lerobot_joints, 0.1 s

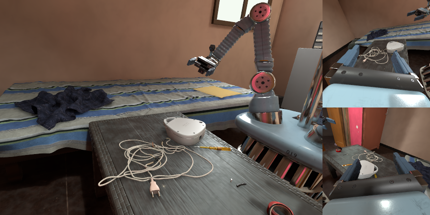R joints 49 -9 -5 142 83 75 10, 389 -319 658, 84 54 -7, 52 -77 37, 94. L joints 27 22 -4 100 69 84 26, 534 261 654, 36 -93 -7, -87 -31 -38, 94. Torso joints 155. Camera 964 404 763, -44 -83 -33, -89 45 6
{"right_j1.pos": 48.9, "right_j2.pos": -9.1, "right_j3.pos": -4.8, "right_j4.pos": 141.8, "right_j5.pos": 83.0, "right_j6.pos": 75.0, "right_j7.pos": 10.0, "right_grip.pos": 100, "left_j1.pos": 26.8, "left_j2.pos": 22.4, "left_j3.pos": -3.7, "left_j4.pos": 100.4, "left_j5.pos": 68.5, "left_j6.pos": 84.2, "left_j7.pos": 26.4, "left_grip.pos": 100, "t1.pos": 154.7}

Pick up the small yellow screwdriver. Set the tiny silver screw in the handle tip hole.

{"right_j1.pos": 48.8, "right_j2.pos": -9.0, "right_j3.pos": -4.7, "right_j4.pos": 141.7, "right_j5.pos": 83.1, "right_j6.pos": 74.8, "right_j7.pos": 10.0, "right_grip.pos": 57, "left_j1.pos": 26.7, "left_j2.pos": 22.4, "left_j3.pos": -3.7, "left_j4.pos": 100.5, "left_j5.pos": 68.5, "left_j6.pos": 84.1, "left_j7.pos": 26.4, "left_grip.pos": 57, "t1.pos": 154.7}
